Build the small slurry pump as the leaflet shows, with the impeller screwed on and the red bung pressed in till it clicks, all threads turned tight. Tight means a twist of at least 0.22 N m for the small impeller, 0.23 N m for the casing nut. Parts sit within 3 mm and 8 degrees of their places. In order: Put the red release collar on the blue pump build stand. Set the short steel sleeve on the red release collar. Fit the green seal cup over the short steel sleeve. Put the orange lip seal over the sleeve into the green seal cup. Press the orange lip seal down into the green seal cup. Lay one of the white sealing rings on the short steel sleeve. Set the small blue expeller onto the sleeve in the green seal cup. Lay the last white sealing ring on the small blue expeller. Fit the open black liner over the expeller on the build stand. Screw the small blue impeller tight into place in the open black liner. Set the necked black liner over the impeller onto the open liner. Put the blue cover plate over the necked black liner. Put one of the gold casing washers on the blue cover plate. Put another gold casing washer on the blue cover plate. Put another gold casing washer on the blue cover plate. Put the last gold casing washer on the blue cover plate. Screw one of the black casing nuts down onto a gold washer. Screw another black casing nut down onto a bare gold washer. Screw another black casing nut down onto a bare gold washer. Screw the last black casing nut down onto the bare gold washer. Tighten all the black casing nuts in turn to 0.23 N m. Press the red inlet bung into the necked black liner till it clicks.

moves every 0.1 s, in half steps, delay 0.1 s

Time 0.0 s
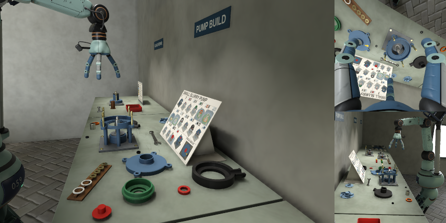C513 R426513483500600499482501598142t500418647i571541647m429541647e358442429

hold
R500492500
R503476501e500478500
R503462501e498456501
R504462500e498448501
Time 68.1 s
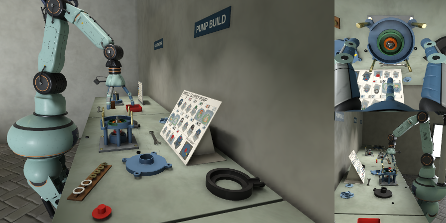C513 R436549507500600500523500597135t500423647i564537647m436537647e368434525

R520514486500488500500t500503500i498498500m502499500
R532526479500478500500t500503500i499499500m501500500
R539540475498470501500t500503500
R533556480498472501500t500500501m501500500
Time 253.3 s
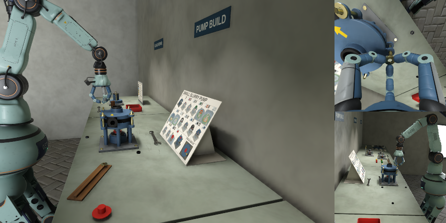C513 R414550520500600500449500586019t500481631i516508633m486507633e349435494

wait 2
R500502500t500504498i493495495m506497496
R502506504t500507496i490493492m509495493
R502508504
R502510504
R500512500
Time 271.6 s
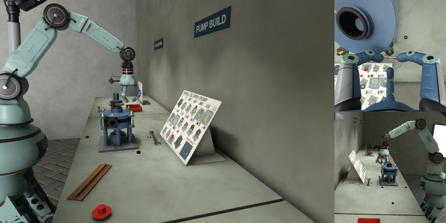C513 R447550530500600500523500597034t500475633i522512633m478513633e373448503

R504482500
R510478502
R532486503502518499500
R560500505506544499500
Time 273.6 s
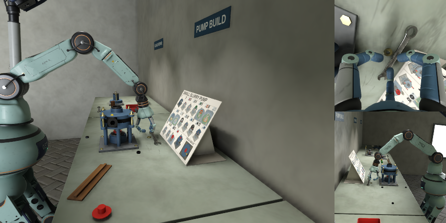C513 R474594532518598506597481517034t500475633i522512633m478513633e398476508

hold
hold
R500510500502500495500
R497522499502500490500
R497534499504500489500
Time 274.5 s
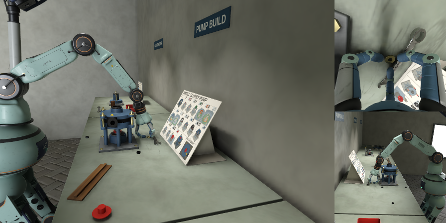C513 R473601532526596508595473517034t500475632i522512633m478513633e400478509

Rt500499501
hold
Rt500498501
Rt500505501i495497500m505497500
hold
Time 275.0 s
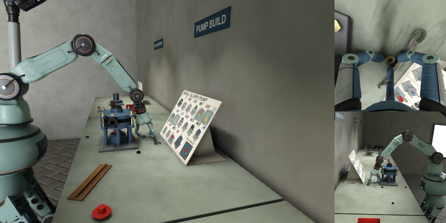C513 R473602532525596508595474517034t500476632i522512633m478513633e400478509

hold
Rt500504500i495497499m505497499
R503508501t500503500i495497499m505497499
Rt500503500i495498500m505497500
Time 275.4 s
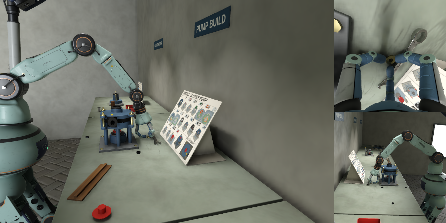C513 R473602532525596508595474517023t500481632i517510633m483510633e400478509

Rt500503500i496498500m504498500
Rt500504500i496498500m504498500
Rt500504501i496497500m505497500
Rt500504501i496497500
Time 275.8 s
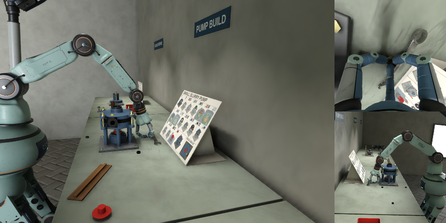C513 R473602532526596508595473517011t500486632i511507632m489506633e400478509

Rt500504501i496497500m504497500
Rt500499500i496498500m504497500
Ri496498500m504497500
Rt500501499i498499499m501499499
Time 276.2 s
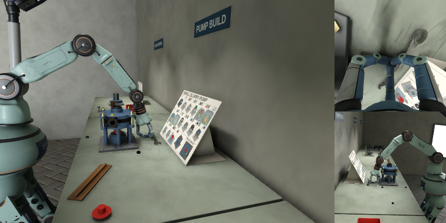C513 R473602532526596508595473517002t500488632i507503633m494503633e400478509

Rt500505498i496498496m503499497
Rm503499497
Ri496498497
hold
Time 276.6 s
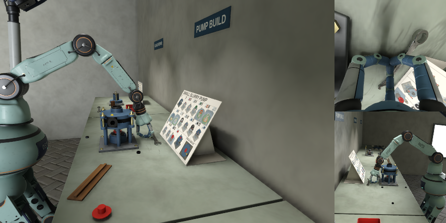C513 R473602532526596508595473517000t500490631i507503632m494503631e400478509

hold
Rt500501499i498500498m502500498
Rt500494501i505504500m494504500
Rt500487502i512508501m487508501
Rt500484503i515509501m485509502
Rt500484503
Rt500487503m493504501
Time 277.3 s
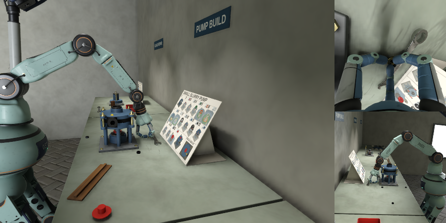C513 R474602532526596508595473517024t500481632i518510632m483510632e400478509

Rt500489502
Rt500491502
hold
hold
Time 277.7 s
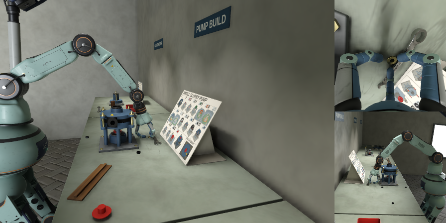C513 R474602532526596508595473517036t500473631i522513632m478513633e400478509

R497508499
hold
R497504499t500495503
R497500499t500496503
R500492500
R500482500t500499502
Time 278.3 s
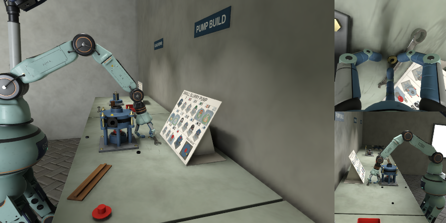C513 R473601532525596508595474517038t500471633i522513632m478513633e399477509

R500466500t500502500
R500450500t500505498
R498456501
hold
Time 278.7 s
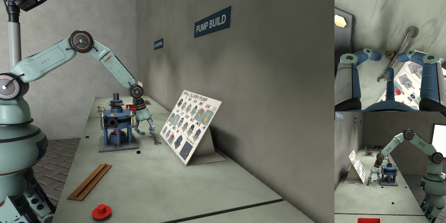C513 R473593532526596508595473517036t500473633i522513632m478513633e396472508

R500504500
R500512500
R500512500
hold
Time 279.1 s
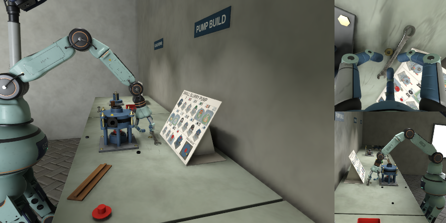C513 R473593532526596508595473517035t500474633i522513632m478513633e396473508

hold
hold
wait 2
R507506501491488500500
R512514501482474500500
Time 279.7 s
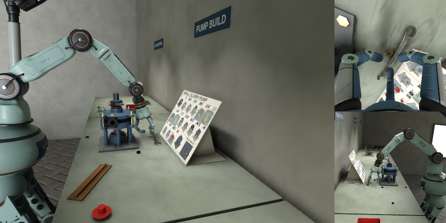C513 R473594532526596508595473518035t500474633i522513632m478513633e397474508

R508520503479466499500
R505524502477464498500
R501528502481472498500
R500530500488482497500
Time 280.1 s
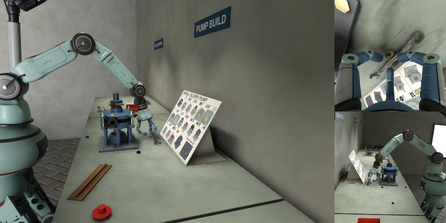C513 R475598533526597499586477545035t500474632i522513632m478513633e399478512

R500524500495490498500
R500516500
R500510500
hold
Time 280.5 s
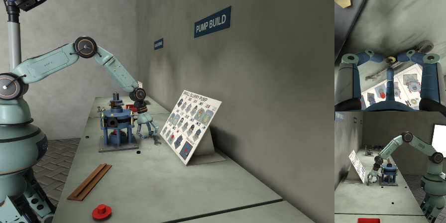C513 R475602533527596497583478551035t500475631i522513632m478513633e400480513

Rt500499502
hold
Rt500503502i496498500m505497500
Rt500503501
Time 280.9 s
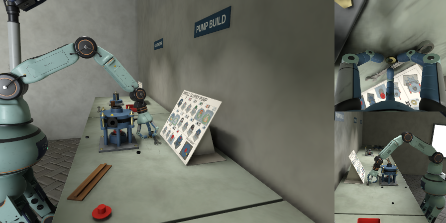C513 R475602532526596497583479551033t500476632i522512632m478513633e400480513

Rt500503501i496498500
Rt500503501i496498500m505497500
Ri496498500m505497500
Rt500503501i496498500m505497500
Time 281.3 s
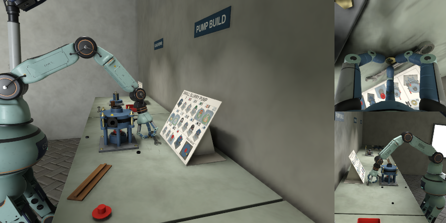C513 R475602533526596497583479551022t500480632i517510633m485509633e400481513

Rt500503501i496497500m505497499
Rt500503501i496497500m505497499
Rt500503501i496497500m505497500
Rt500498501i499500500
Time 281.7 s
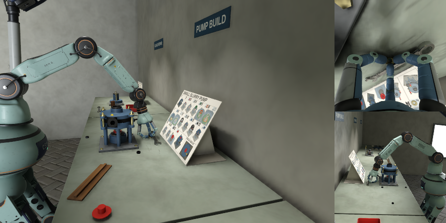C513 R475602533527596497583479551012t500484632i513507633m490506633e400481513

Ri501500500m504498500
Rm505497500
Rt500500501i499499499m501499499
Rt500502500i495497497m503498497
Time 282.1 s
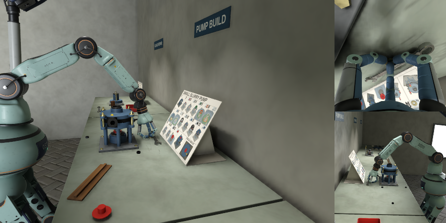C513 R475602533527596497583478551009t500483631i513507633m495503633e400481513

Rt500503500i494497497m503498497
Rm503498497
Rt500502500
Rt500502500i497499499m502499499
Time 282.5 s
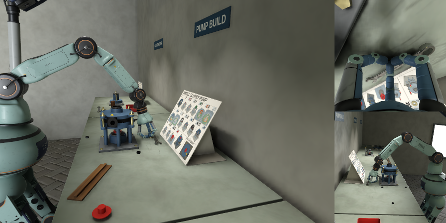C513 R475603533527596497583478551003t500486631i509505630m496502630e400481513

Ri497499499
hold
R500498500t500492507i507504507m492505507
R500490500t500472514i523514513m473517514
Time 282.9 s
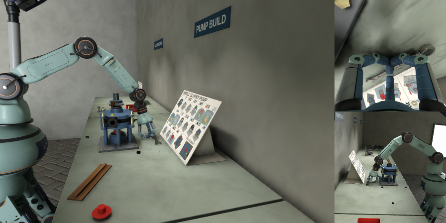C513 R475602533527596497583478551003t500487632i509505631m495502631e400480513

R500482500t500460515i535521514m459525515
R500478500501506502500t500457510i536521510m461523510
R498476505502528508500t500460505
R499474512505554515500t500467500
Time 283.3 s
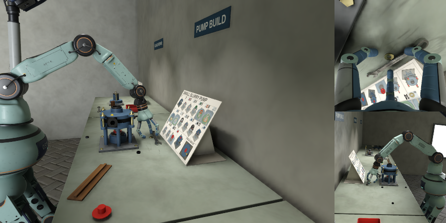C513 R475597533524597495588480543090t500446646i546526646m454527647e398478513

R501472522509568520500t500484498
R503472530512572521500t500503500
R502480532516572519500t500510502
R503488534518572516500t500510502
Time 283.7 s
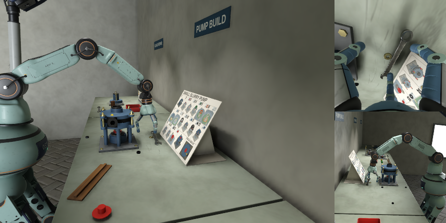C513 R475592538509599494600491497105t500434645i550529646m450529647e400482514

R500494533518566514500
R500496533516560510500
R501498526511536504500
R500498518
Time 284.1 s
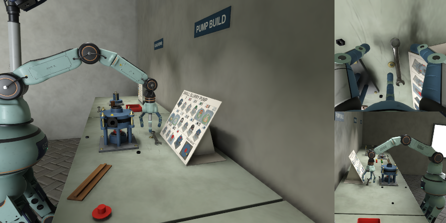C513 R475590546500600505587502451100t500442646i550529646m450529647e403487515

R500500509
hold
hold
hold
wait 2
